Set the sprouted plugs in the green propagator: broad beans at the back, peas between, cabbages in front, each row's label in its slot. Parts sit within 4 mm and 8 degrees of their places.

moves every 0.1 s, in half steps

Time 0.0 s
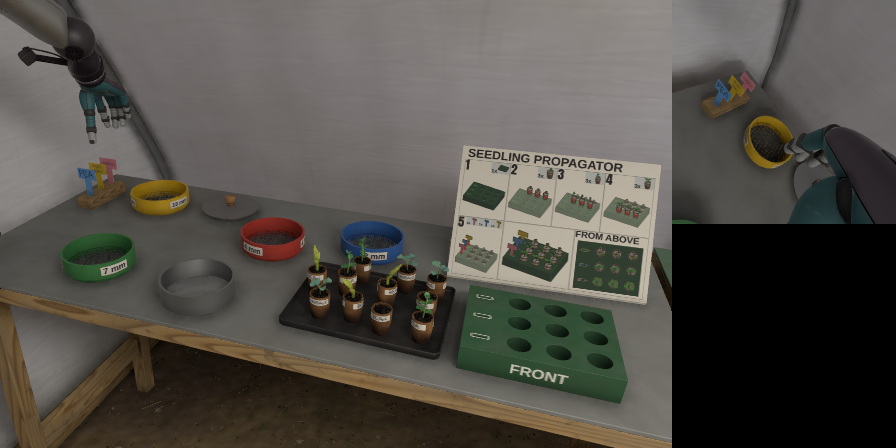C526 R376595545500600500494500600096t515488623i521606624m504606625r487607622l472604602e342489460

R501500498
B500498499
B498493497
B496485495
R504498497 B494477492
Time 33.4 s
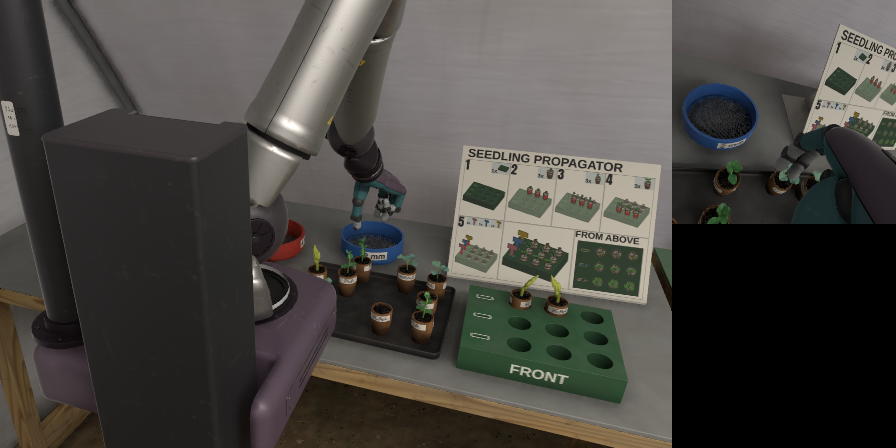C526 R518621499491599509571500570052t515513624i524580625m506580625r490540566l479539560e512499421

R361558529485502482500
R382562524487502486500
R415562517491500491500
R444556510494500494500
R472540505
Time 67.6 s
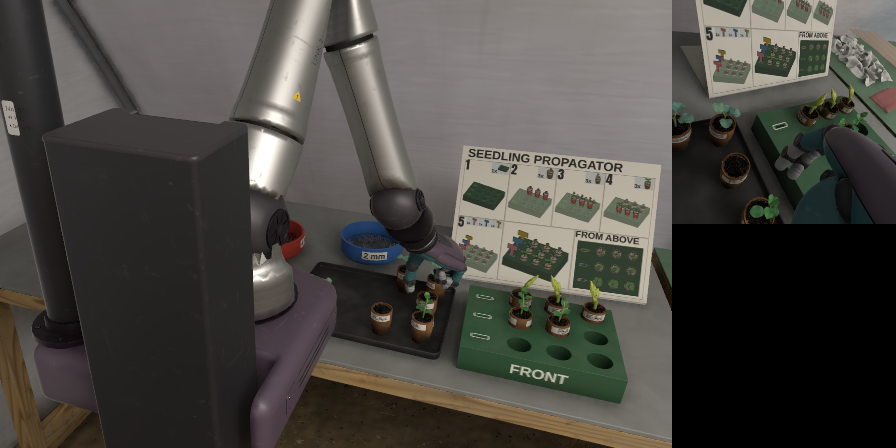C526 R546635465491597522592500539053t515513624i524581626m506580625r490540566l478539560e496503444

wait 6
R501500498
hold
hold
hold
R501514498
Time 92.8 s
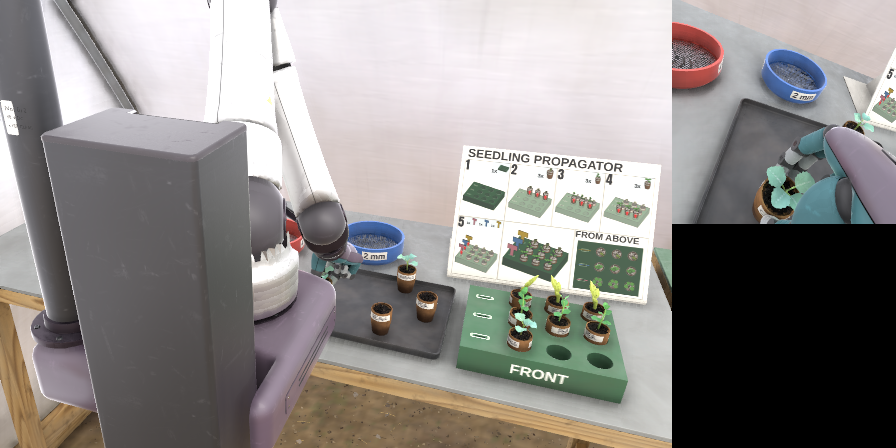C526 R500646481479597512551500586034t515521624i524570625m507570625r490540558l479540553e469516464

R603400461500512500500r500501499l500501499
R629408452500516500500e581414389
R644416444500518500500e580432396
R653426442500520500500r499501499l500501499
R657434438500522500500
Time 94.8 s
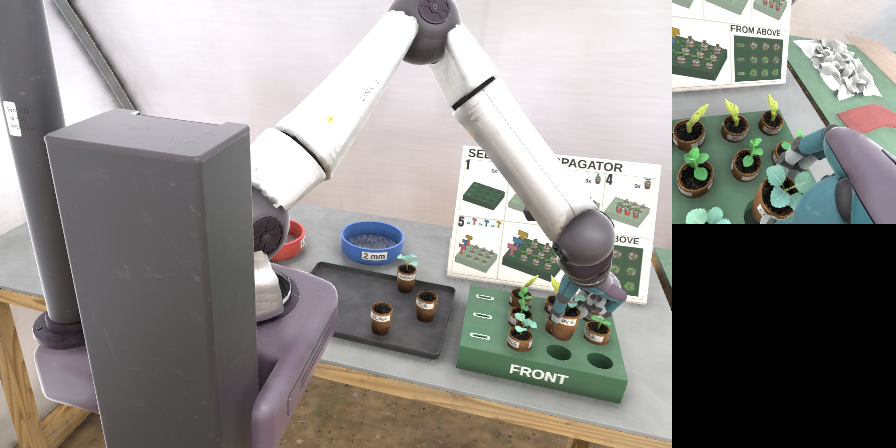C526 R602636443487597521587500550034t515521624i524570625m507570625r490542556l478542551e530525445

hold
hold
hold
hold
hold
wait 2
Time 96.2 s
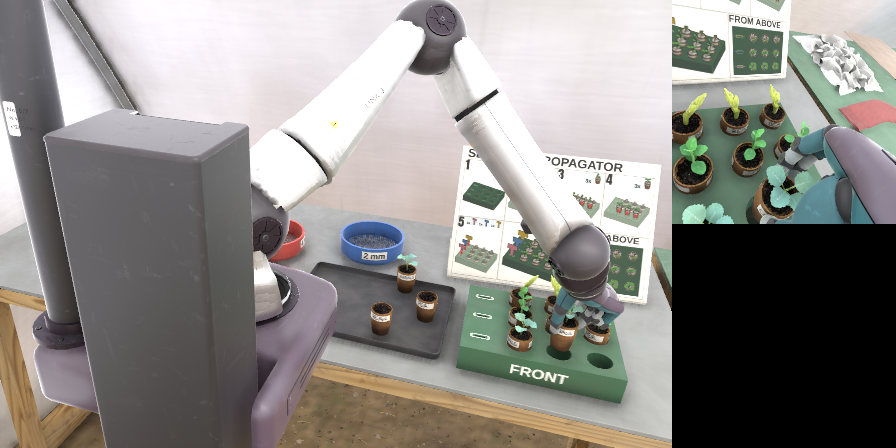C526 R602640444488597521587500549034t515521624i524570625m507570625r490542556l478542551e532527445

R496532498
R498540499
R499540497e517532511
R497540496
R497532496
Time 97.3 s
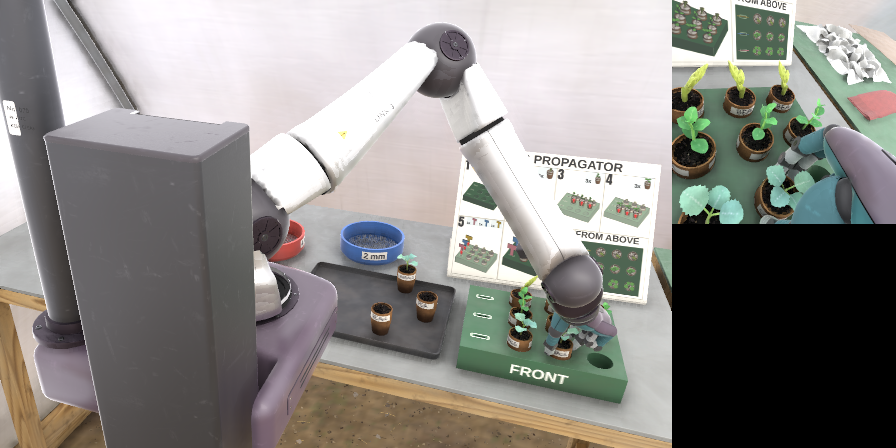C526 R602650443488597521587500549036t515520625i524571626m507571625r490542556l478542551e537535447

Rt500495500i500505500m500505500
Rt500492500i500509500m500509500r500500503l500498504
R498498499t500495500i500507500m500507500r500499503l500499503
Rr500499507l501498505
Ri500501500l501500503
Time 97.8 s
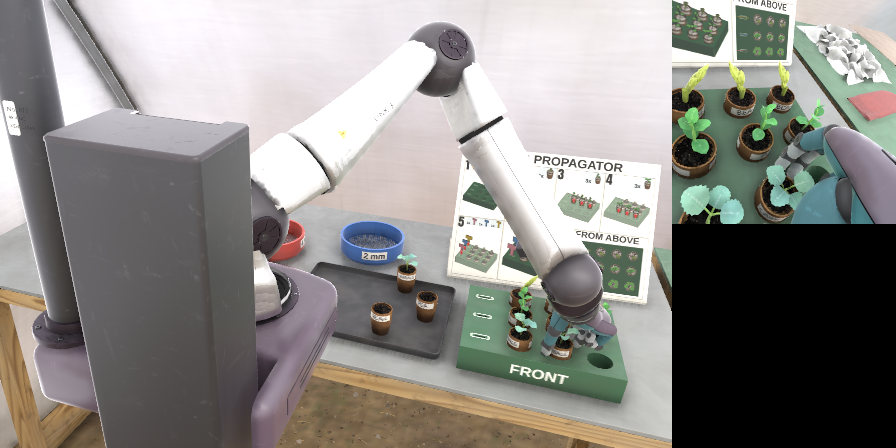C526 R602650443488597521587500549052t515513624i524580626m507580625r490541560l478540554e536535447

R498494499l500500503
R498474499r500500502l500500502
R497446501r500500502
R489418508500496500500r500500502
R479398518500492500500l501500501
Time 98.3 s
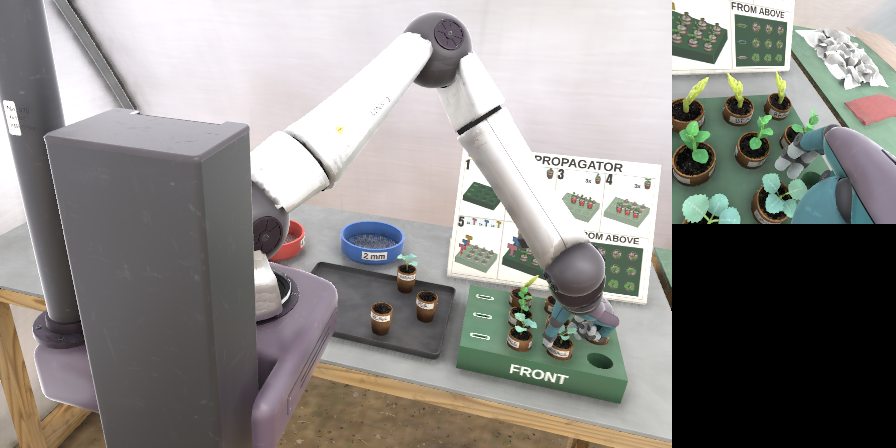C526 R602644444488597521587500549052t515513624i524580626m507580625r490540565l478540558e534531446

R456394542500484500500
R435400569500474500500
R413416592500466500500l500499501e409430512
R399434606500458500500e410442515
R391452616500454500500
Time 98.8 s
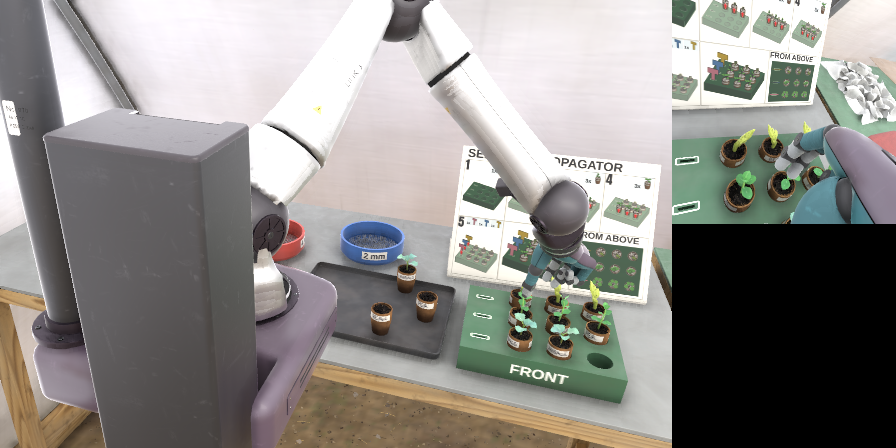C526 R590626457485597519578500563052t515513624i524580626m507580625r490540566l479539559e519516447

R386466620500450500500
R385478622499446502500
R384488624499444502500
R384498624500446500500e448494524
R384506624502448501500e452502529
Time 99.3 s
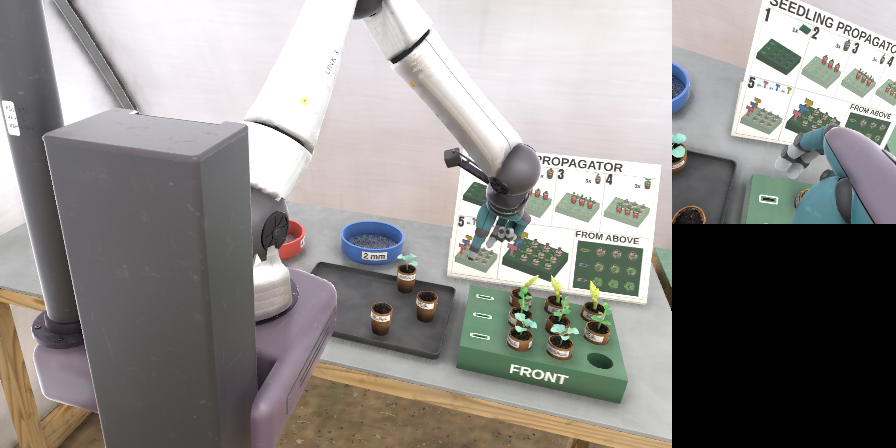C526 R569622480480597512552500585052t515513624i524580626m507580625r490540566l479539560e506511450

R385518622502452501500e457510536
R388530617502456501500e464518537
R399542605500464500500
R413550589500472500500
R438554564500480500500
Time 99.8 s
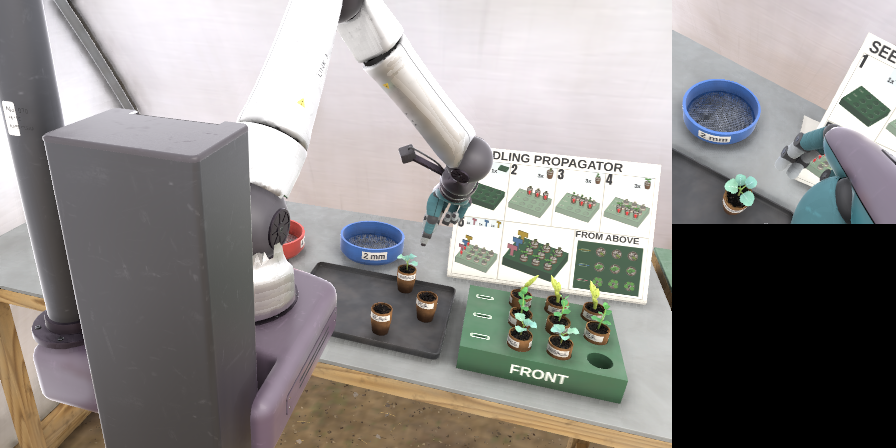C526 R548628502477597506526500596052t515513624i524580626m507580625r490540566l479539560e499514457

R459552541
R477538522
hold
R496508503502498501500
hold
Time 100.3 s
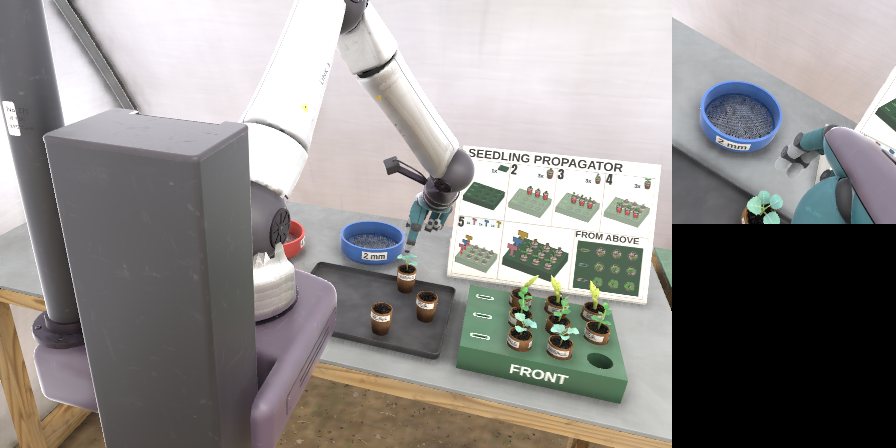C526 R543635508476597505521500598052t515513624i524580626m507580625r490540566l479539560e499518461

R501500498
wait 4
R501498498
hold
hold
R502514496
R502532496
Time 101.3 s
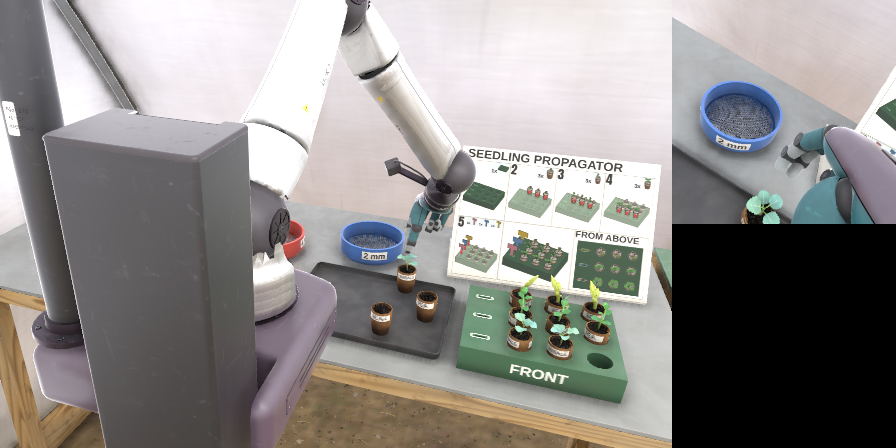C526 R543635508476597505521500598052t515513624i524580626m507580625r490540566l479539560e500518461

R501554498
R501566498e520546529
R499572497
R499570497
R499560497
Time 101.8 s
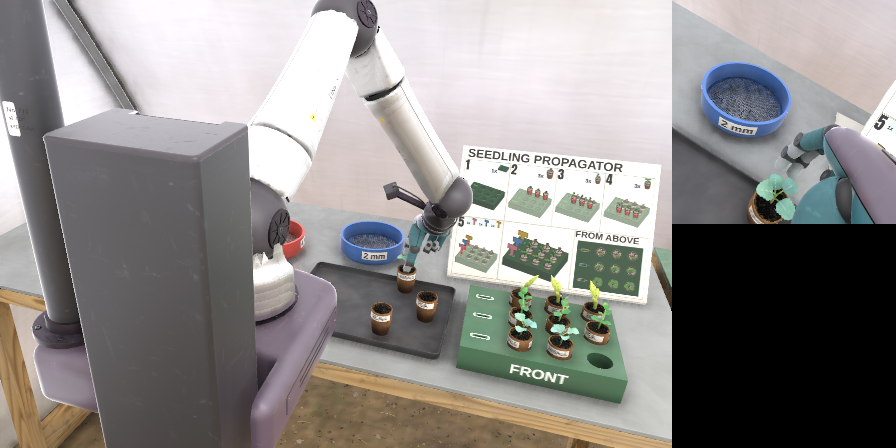C526 R544648508476597505521500598052t515513624i524580626m507580625r490540566l479539560e504526466

R499546497t500505500i500495500m500495500
R499532497
R499520497t500505500i500495500m500495500
Rt500504500i500494500m500495500
Rt500504500i500494500m500495500
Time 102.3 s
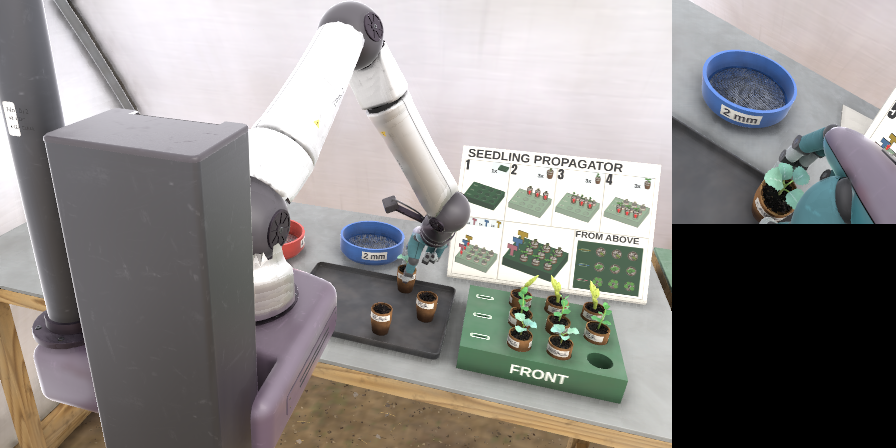C526 R544654507476597505521500598039t515519624i524573626m507573625r490540566l479539560e506531468

Rt500504500i500494500m500495500
Rt500504500i500497500m500495500
Rt500501500m500499500
Rt500507499i499496499m500498499r500500499l500500499
Rt501512497i499493498m500496498r500500497l501500497
Rt501516497i499492498m499494498
Rt501515497r500500497l501501497
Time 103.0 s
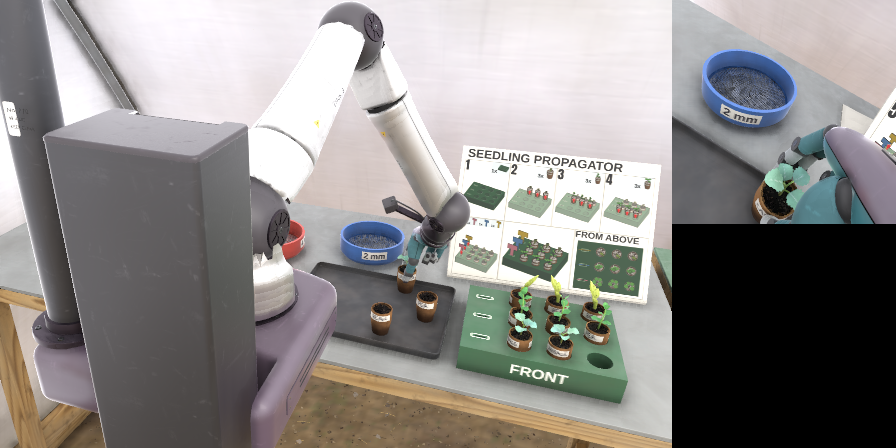C526 R544654507476597505521500598034t515521624i524570625m507570625r490540564l479539558e507531468

Rt501515497i499491498m500493498r500500497l501501497
R501496498
R501478498r500500497l500500498
R502454496
R508420490500504500500r500501497l500500498
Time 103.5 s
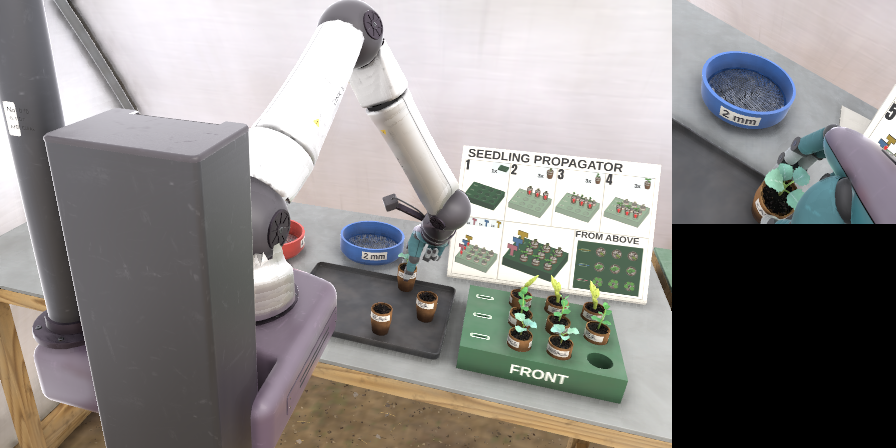C526 R544652507476597505521500598033t515522624i524570625m507570625r490540559l479540554e506530467

R520394479500508500500
R543380460500514500500e475424450
R566380438500520500500r500501498l500501499e484430446
R585392419500524500500
R599404406500530500500
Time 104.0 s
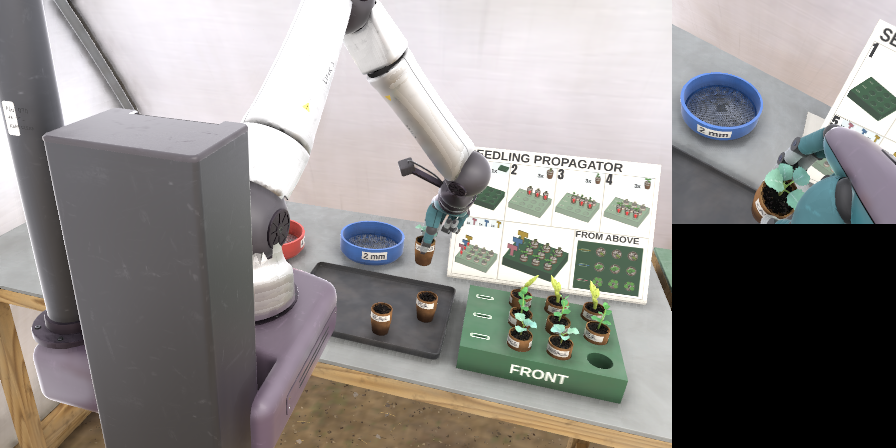C526 R552631500477597507530500595033t515522624i524570625m507570625r490542557l478541552e502516458

R607418397500532500500t502515497r499501499l500501499
R611430392500536500500
R616442388500538500500e531486464
R619452387500542500500e538496473
R620462385500542500500e544506478
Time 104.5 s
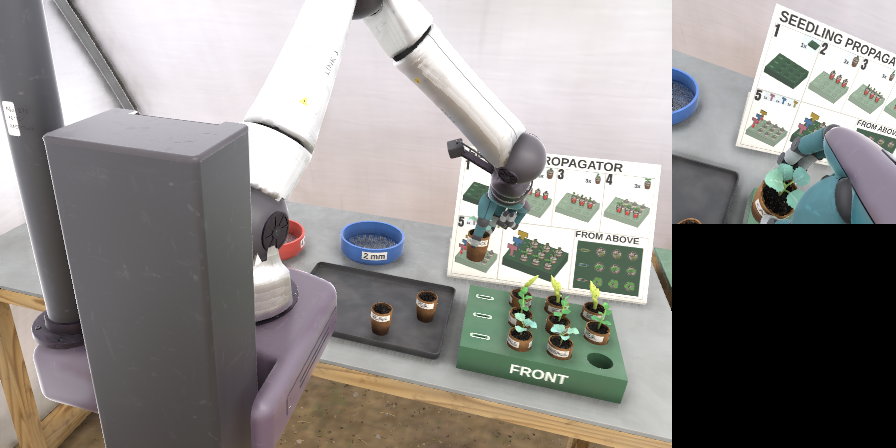C526 R573618480479597513551500586033t515522624i524570625m507570625r490542556l478542551e507511449

R622472385500542500500
R622482382500542500500
R624494381500540500500
R622510382500540500500e579542481
R620528385498538499500
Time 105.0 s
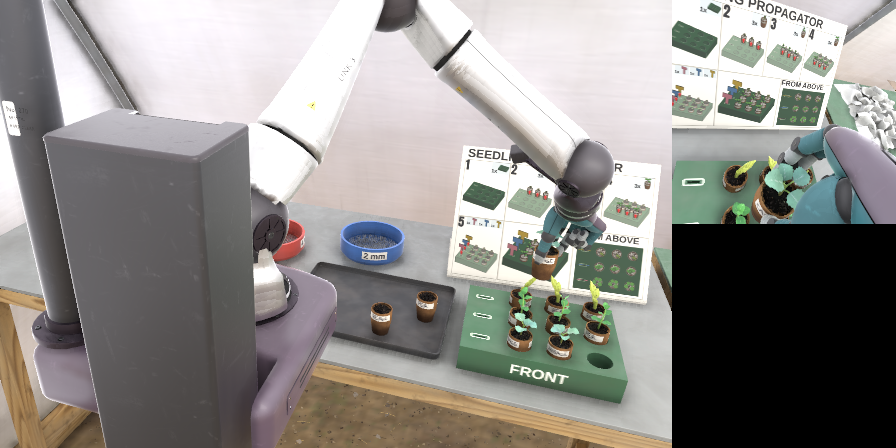C526 R597615458483597518572500569033t515522624i524570625m507570625r490542556l478542551e519515445

R611552392498534499500
R601574403498530499500
R579592422501524498500
R557600442501518498500e574576486
R531592464501512498500
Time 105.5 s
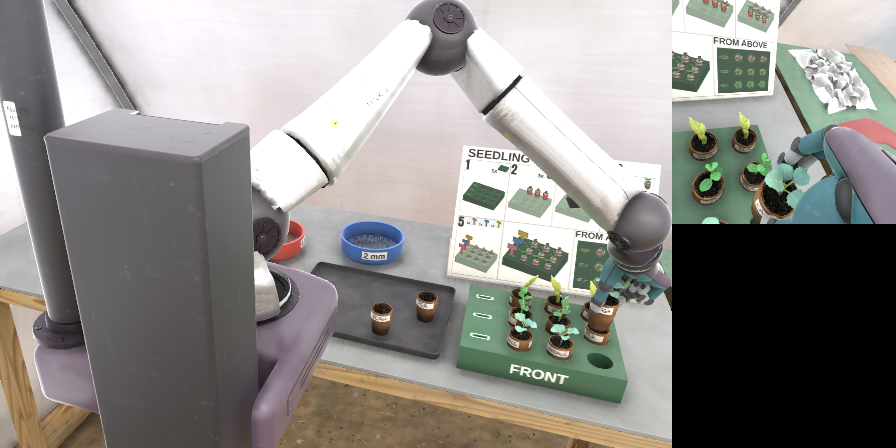C526 R616629441487597520584500554033t515522624i524570625m507570625r490542556l478542551e536528441

R513578480
R503550490
hold
R499510497500502500500
R498502499
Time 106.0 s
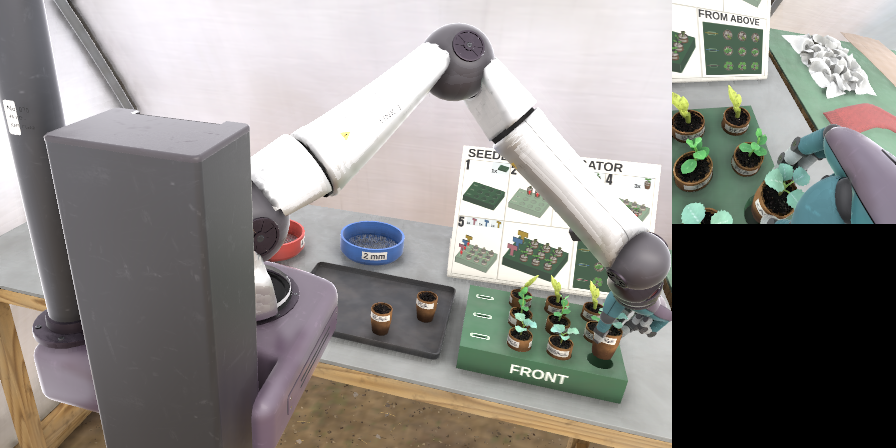C526 R618639439487597521586500551033t515522624i524570625m507570625r490542556l478542551e541535440

hold
hold
R497508501
R497518501
R497532501
